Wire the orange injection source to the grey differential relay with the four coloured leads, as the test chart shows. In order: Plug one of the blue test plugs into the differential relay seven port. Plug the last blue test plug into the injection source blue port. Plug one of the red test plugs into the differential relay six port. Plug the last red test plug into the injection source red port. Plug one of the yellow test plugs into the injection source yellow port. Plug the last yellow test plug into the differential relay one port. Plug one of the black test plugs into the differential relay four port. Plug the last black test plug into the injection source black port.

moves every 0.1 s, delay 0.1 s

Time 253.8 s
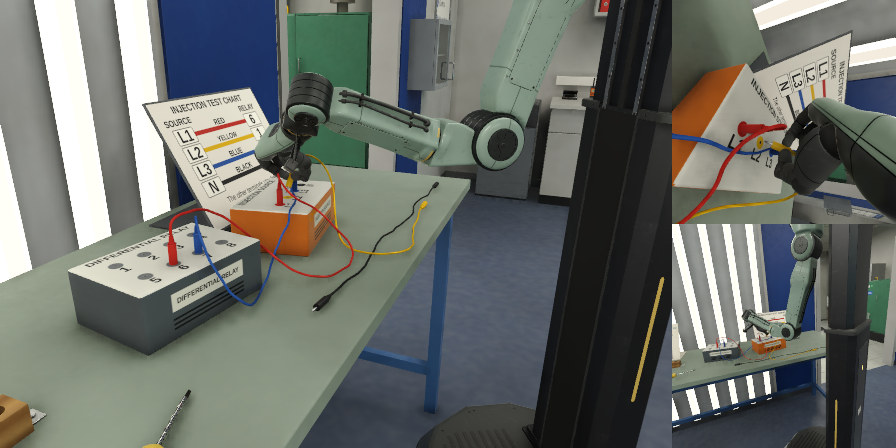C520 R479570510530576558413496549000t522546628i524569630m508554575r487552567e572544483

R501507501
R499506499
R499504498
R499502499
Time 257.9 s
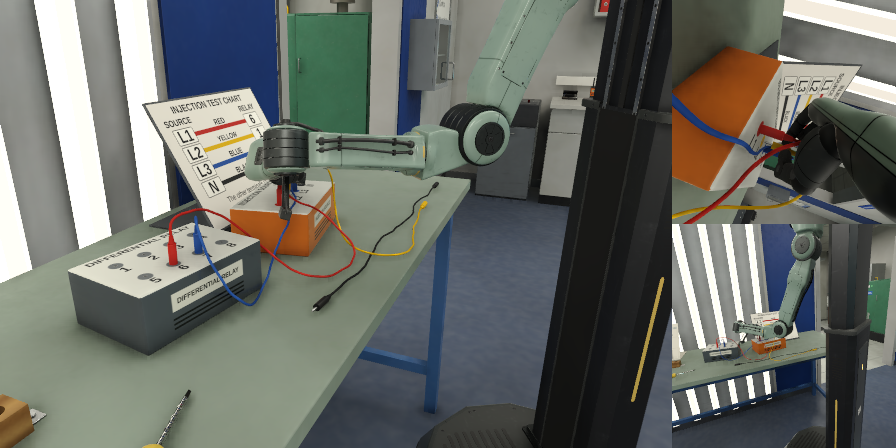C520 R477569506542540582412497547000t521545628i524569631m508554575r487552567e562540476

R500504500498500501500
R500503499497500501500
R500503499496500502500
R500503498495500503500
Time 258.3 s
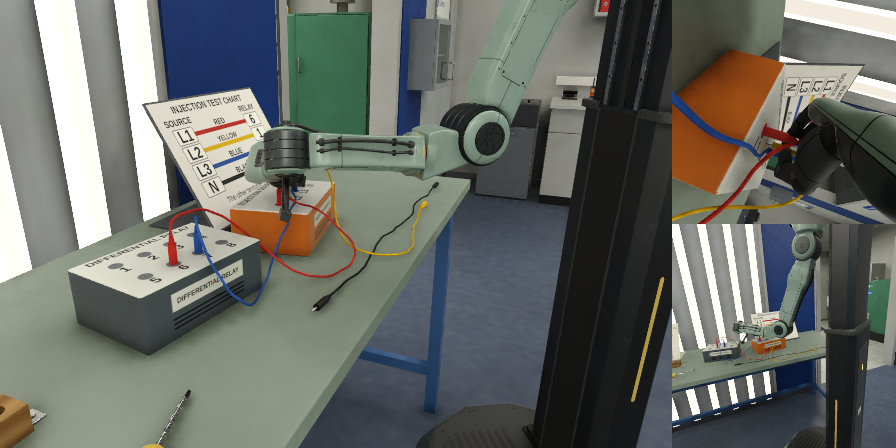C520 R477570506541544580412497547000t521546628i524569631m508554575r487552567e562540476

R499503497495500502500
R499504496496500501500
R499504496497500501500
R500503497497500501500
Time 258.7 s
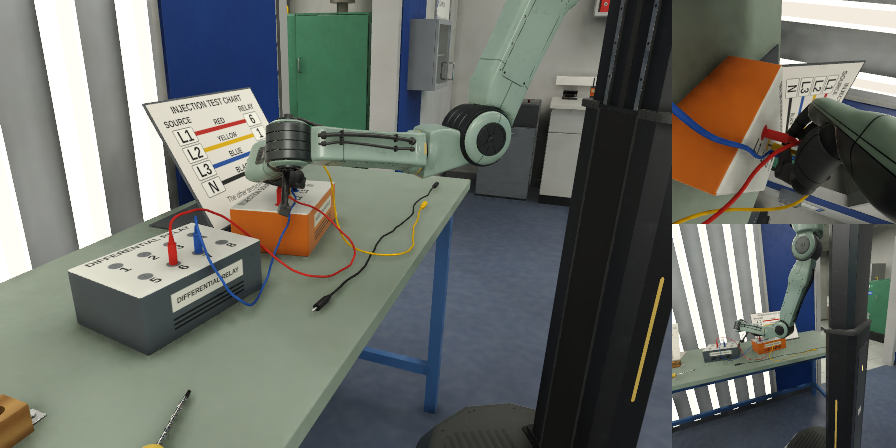C520 R477571506540550577412497547000t521545628i524569631m508554575r487552567e563541477

R500502499498500501500
R500502499
hold
hold
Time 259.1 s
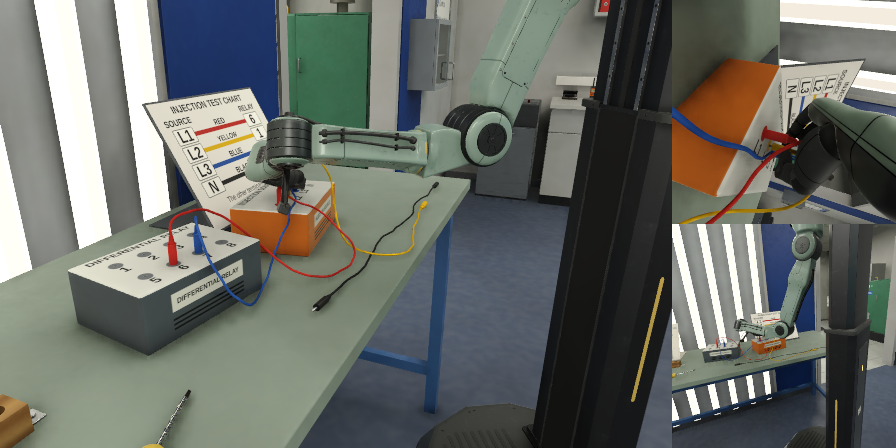C520 R477572506539551576412497547000t521545628i524569631m508554575r487552567e563541477

R501504499
R501506498
R501508498
R501510498
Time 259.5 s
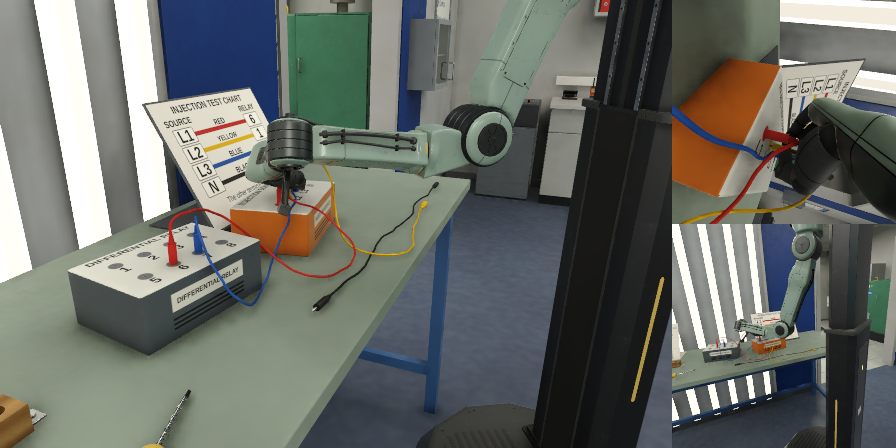C520 R477572506539551576412496547000t520546628i524569631m508554575r487552567e563541477

R501511499
R501511499
R502510498
R502511499
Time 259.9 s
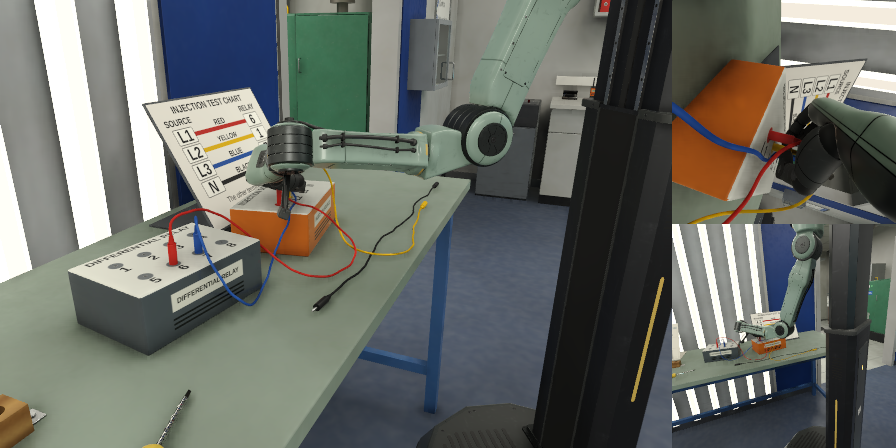C520 R477574506539552576412496548000t519546627i524570631m508554575r487552567e563541477

R501511499
R501511499
R501511499
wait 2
R502507499
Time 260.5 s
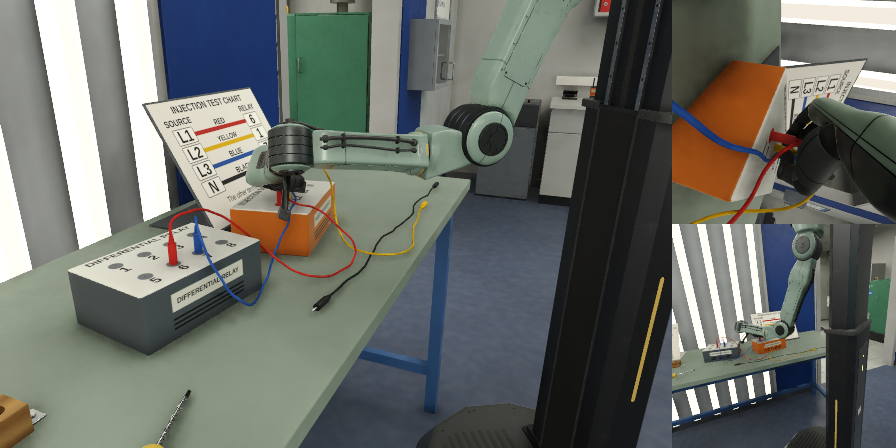C520 R477574506539552576412496548000t518546627i524570631m508554575r487552567e563541477

R502503499
R501500499
R502497499
R502496499
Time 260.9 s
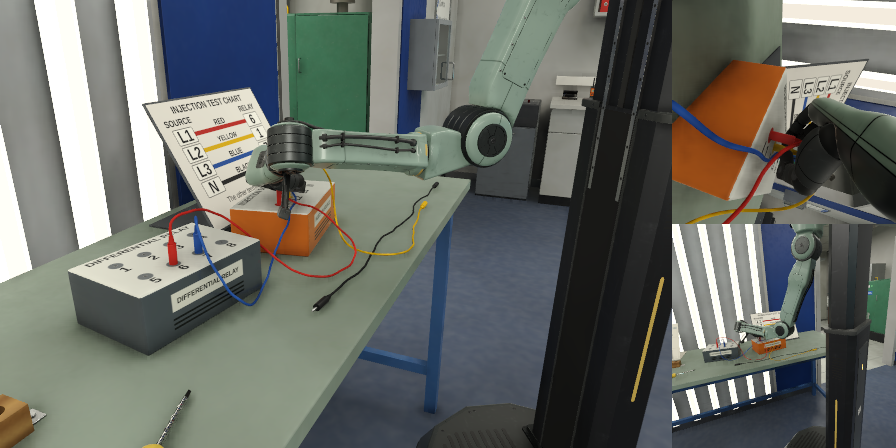C520 R477574506539552576412497547000t519546628i524570631m508554575r487552567e564541477

Rt506521488i505477485
Rt504514492i503484490m500499503r500498503
Rt503501499i501497496m500498509r500497508
R501500498t501491501i496506498m500501510r500499508
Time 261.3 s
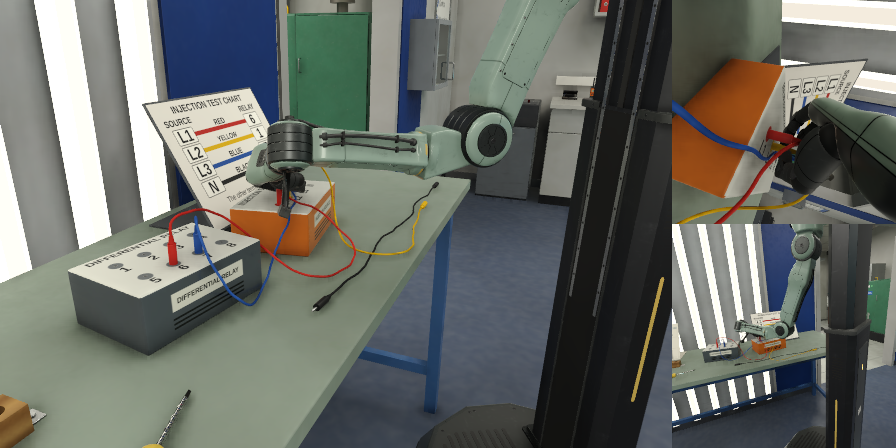C520 R477573506539551576412497547000t522546628i531571632m508553579r487550571e564541477

Rt500488501i492507498m500500511r500498508
Rt500488501i496507500r500499505
Rt500495500i499503500
Rt501500500
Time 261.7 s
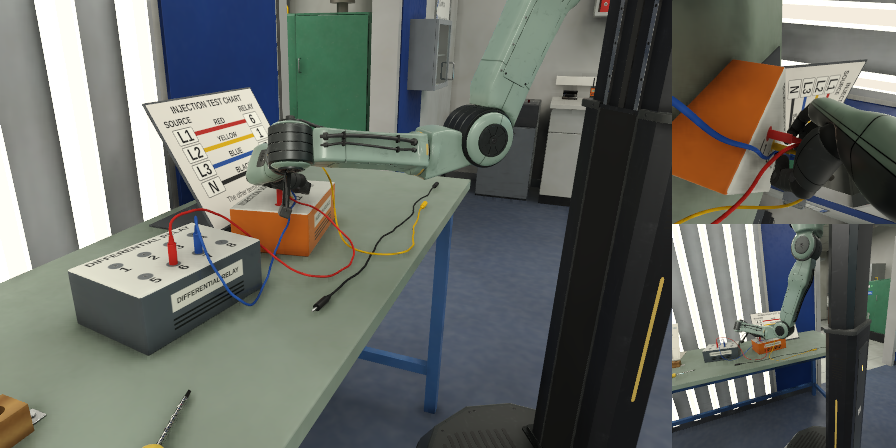C520 R477573505539551576412497547012t522534629i523578630m508553590r487548579e564541477

Rt500502500i500499500
R500499499
R497491495
R495480491
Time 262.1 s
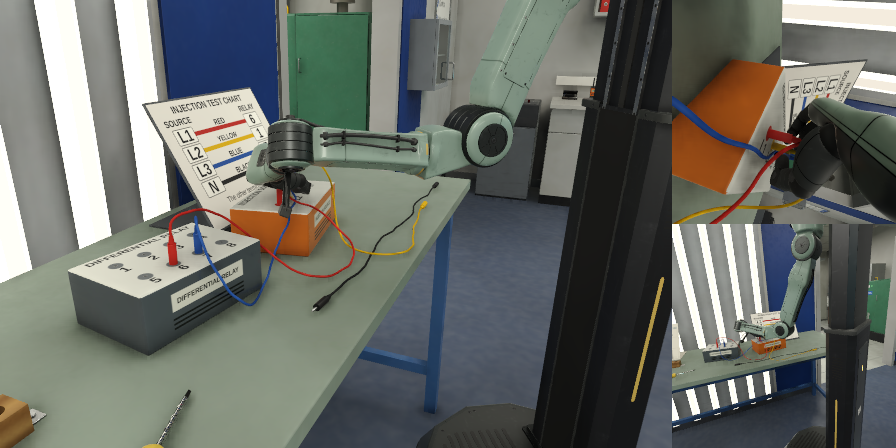C520 R477571504539551576412497547010t522536629i523577630m508553590r487549579e563541477

R495469491499500500500
R497461494498501500500
R503458506495502500500
R511461520491501500500
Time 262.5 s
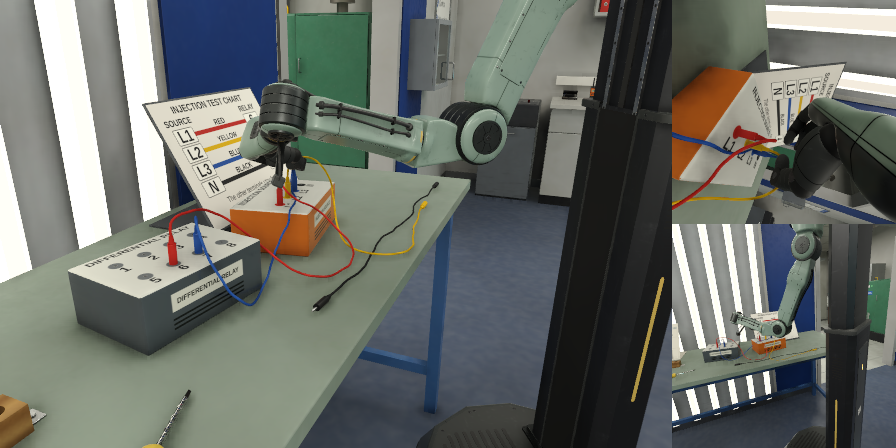C520 R476556503540555574412499548010t522536629i523577630m508553590r487549579e560539476

R521473533488501500500
R529488542486501500500
R533501546484499500500
R536509545484498500500
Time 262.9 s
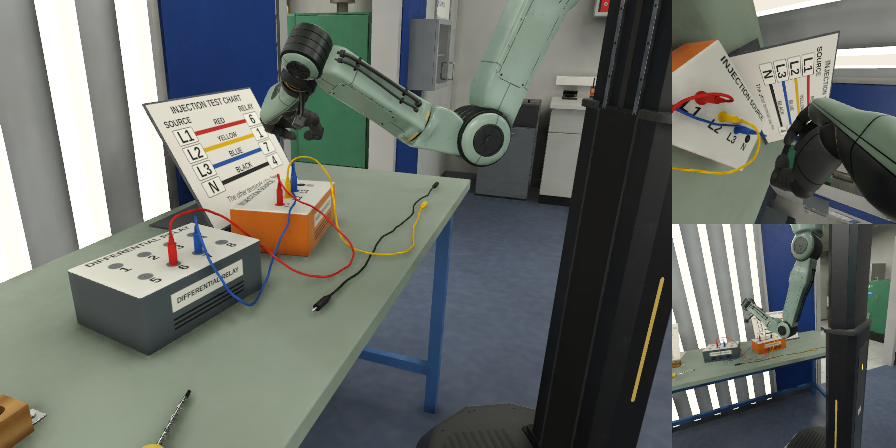C520 R487550520539570560412510547010t522536629i523577630m508553590r487549579e568543485

R537513541485498500500
R535516537486498501500
R534516533487498502500
R533515529488498502500
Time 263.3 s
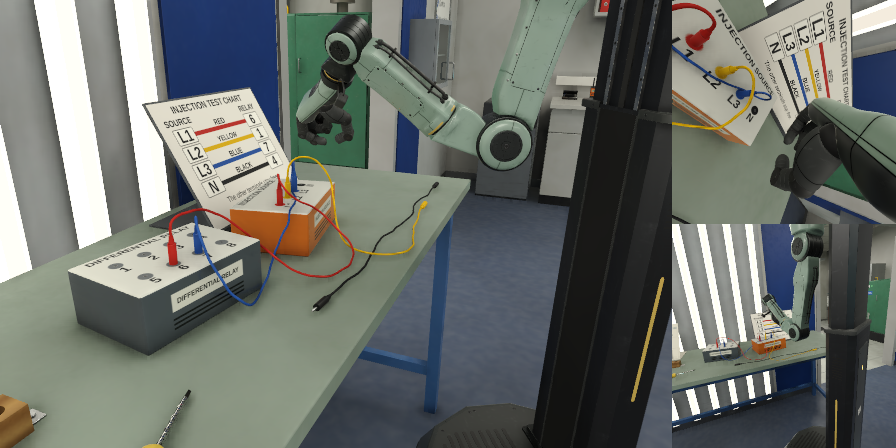C520 R503557536536582543410519540010t522536629i523577630m508553590r487549579e582547492

R533514526489498503500
R533514523490499504500
R532513521491499504500
R532513520491499504500
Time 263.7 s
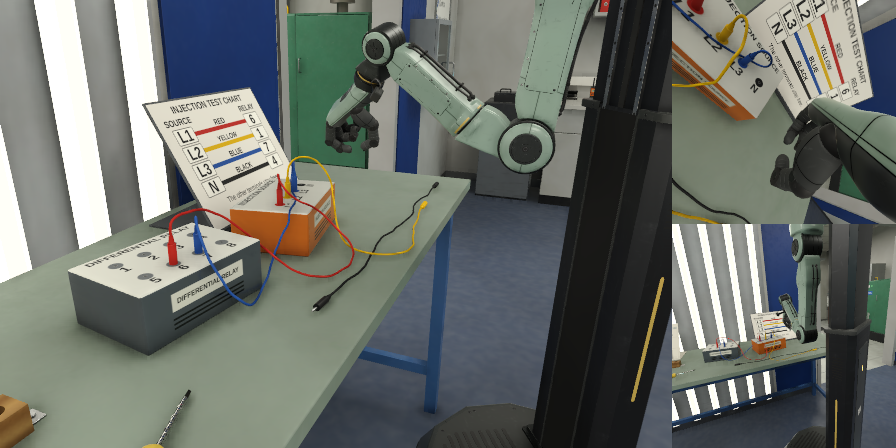C520 R517563546531590530408520534010t522536629i523577630m508553590r487549579e595548491

R532512518492500505500
R532511516493501505500
R531511514493501505500
R531511513494501506500
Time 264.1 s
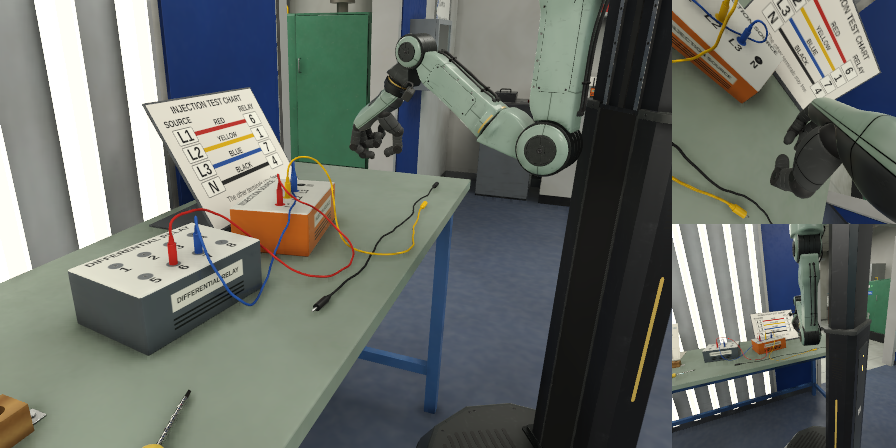C520 R531569553523596518407517532010t522536629i523577630m508553590r487549579e602548486

R531511512495501506500
R531511511495502506500
R531512510496503507500
R531514509497503507500
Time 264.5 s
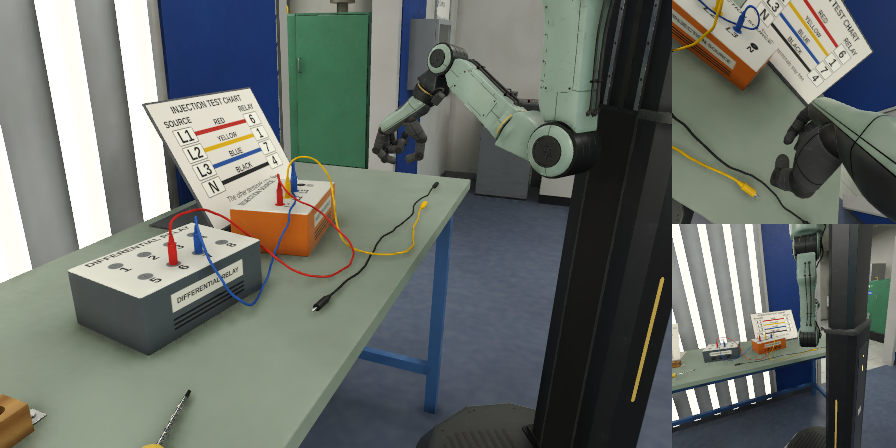C520 R544574558512599509406509533010t522536629i523577630m508553590r487549579e605547478

R531517508497503506500
R528521507498502506500
R522527505499502505500
R514528503499502503500
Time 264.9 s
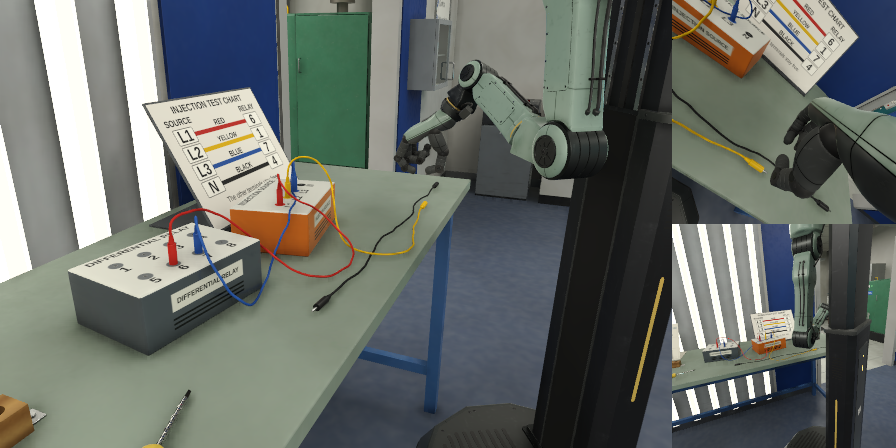C520 R556583561502600505407500536010t522536629i523577630m508553590r487549579e603546471

R506524501
R501517500
R499508500501500499500
R500501500
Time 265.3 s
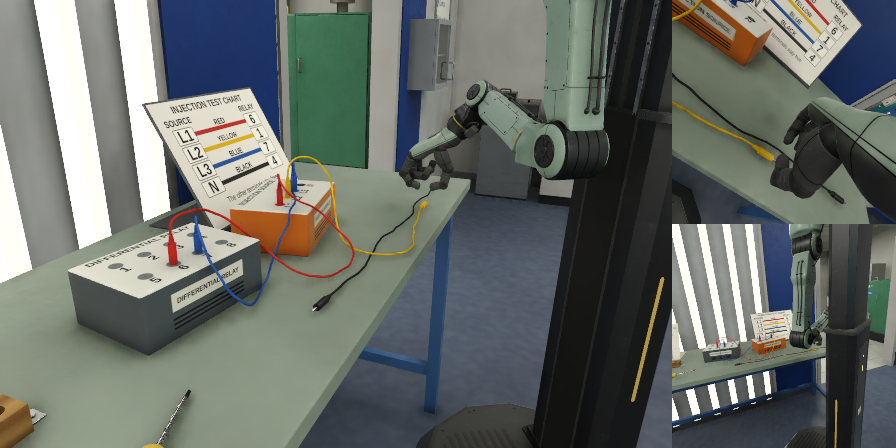C520 R557591561502600505407500537010t522536629i523577630m508553590r487549579e603546469

hold
hold
hold
R498503496500502500500t500502500i500498500
R497505492500504500500t500502499i500497499m500500499
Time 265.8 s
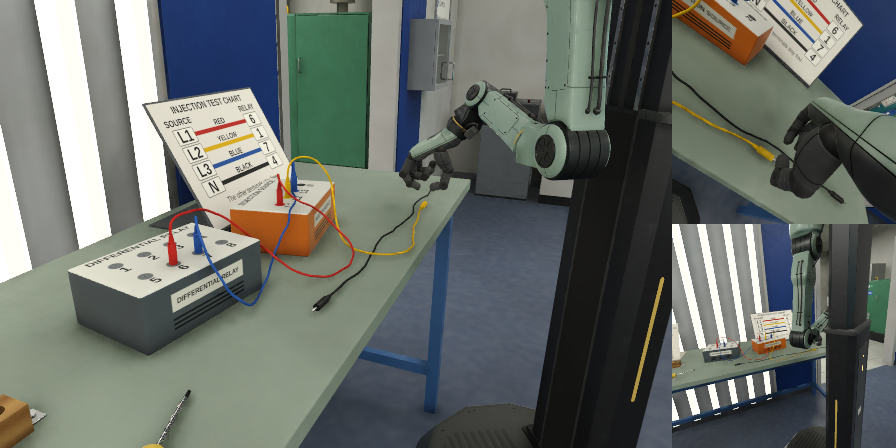C520 R557591561502600505407500537010t522536629i523577630m508553590r487549579e603546468

R497508489500505500500t500499500i500499500m499500500
R497511488500505500500t500500499i500498499
R498514491500503500500t501506498i501494498m500500497r500500498
R499514495500502500500t500500501i500500501m501500500r500500501
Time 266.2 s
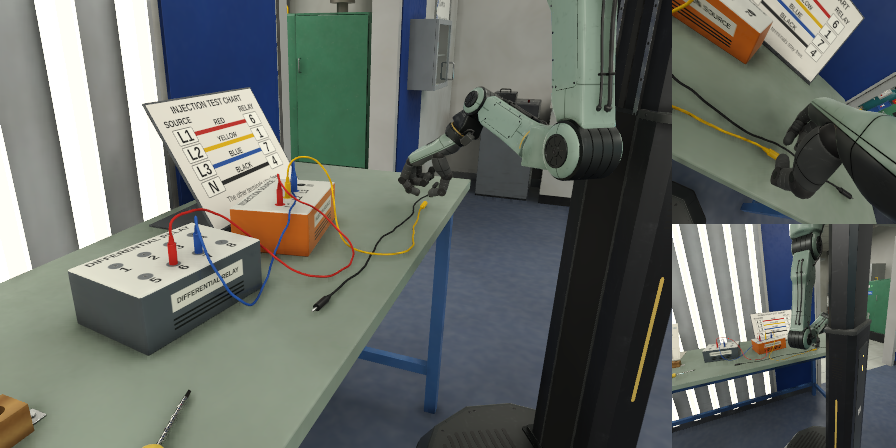C520 R556595556503600504410500544008t522537628i524575630m508553590r487549579e606544462

R499512499t500503499i500497499m500500499r500500499
R500509500t499498501i499503501m500500502r500500501
R503505499t500499501
R505502497
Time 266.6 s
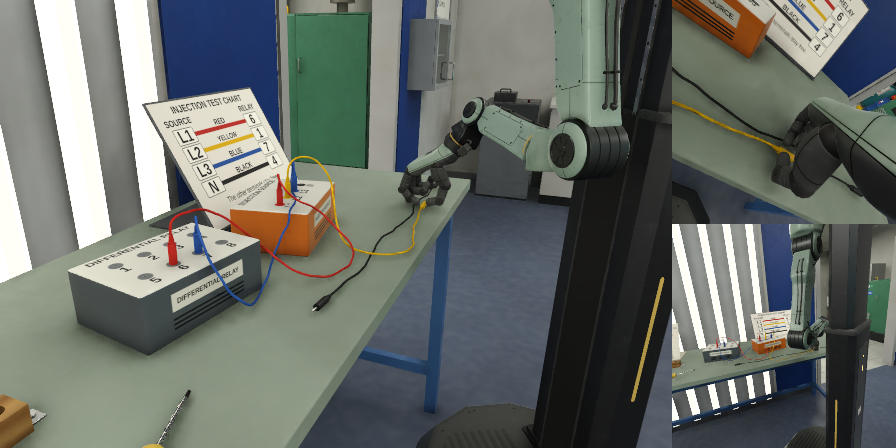C520 R556600556503600504411501545005t522539628i524573630m508552589r487549579e606544461

R506500497
R506500497
R503502499
R500504500
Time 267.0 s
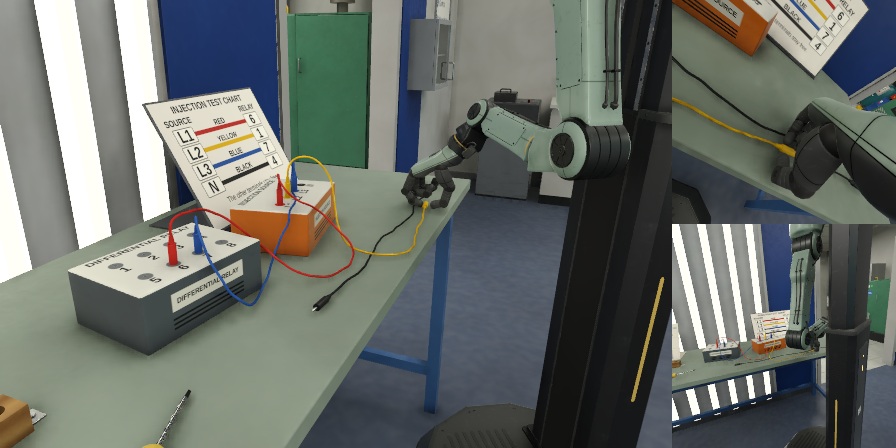C520 R559601555502600504411500545007t522538629i524575630m508553590r487549579e606543459

R499504501
R499504501
Ri500501501
hold
